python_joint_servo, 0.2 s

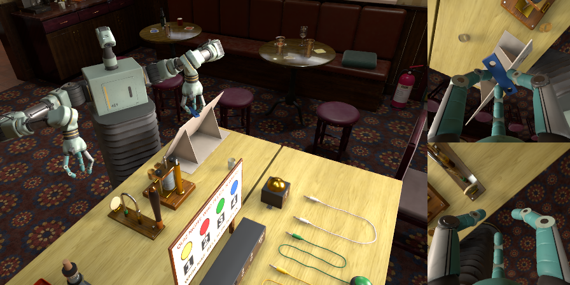R joints 95 61 -80 125 -138 116 -25, 465 -299 210, 33 -6 -94, -62 -77 -16, 53, tips 0 -34 146, 30 17 147, -30 17 146. L joints 124 46 -102 102 -106 121 -75, 452 247 326, -1 0 -100, 3 -100 0, 28, tips 0 25 147, 18 -11 145, -18 -11 146. Torso joints 317. Base. Camera 1636 -290 1085, -71 38 -59, 49 87 -3
right.servo_j([1.652, 1.058, -1.404, 2.187, -2.413, 2.032, -0.440])
right.gripper.move(0.053)
right.move_thumb(0.000, -0.034, 0.146)
right.move_index(0.030, 0.017, 0.147)
right.move_middle(-0.030, 0.017, 0.146)
left.servo_j([2.173, 0.798, -1.779, 1.778, -1.843, 2.119, -1.303])
left.gripper.move(0.028)
left.move_thumb(0.000, 0.025, 0.147)
left.move_index(0.018, -0.011, 0.145)
left.move_middle(-0.018, -0.011, 0.146)
torso.move(0.317)
base.move(0.000, 0.000, 0.000)

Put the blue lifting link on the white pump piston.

right.servo_j([1.650, 1.060, -1.404, 2.183, -2.412, 2.028, -0.443])
left.servo_j([2.172, 0.793, -1.779, 1.774, -1.843, 2.119, -1.302])
left.gripper.move(0.013)
left.move_thumb(0.000, 0.015, 0.144)
left.move_index(0.018, -0.005, 0.144)
left.move_middle(-0.017, -0.004, 0.144)
base.move(0.002, -0.005, 0.008)
